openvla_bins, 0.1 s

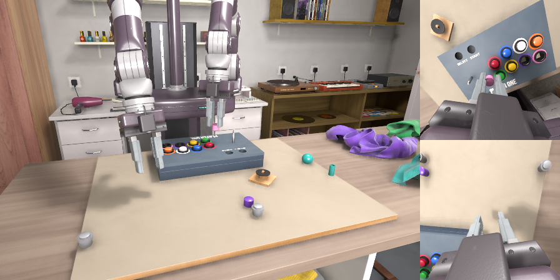R -139 58 613, 14 98 10, -86 18 -48, 37. L 15 -52 800, -4 97 22, -94 -11 32, 20. Base. Camera 353, 0 -94 -34

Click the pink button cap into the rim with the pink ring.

120 136 112 125 130 126 99 113 131 126 128 131 129 1 128 128 128
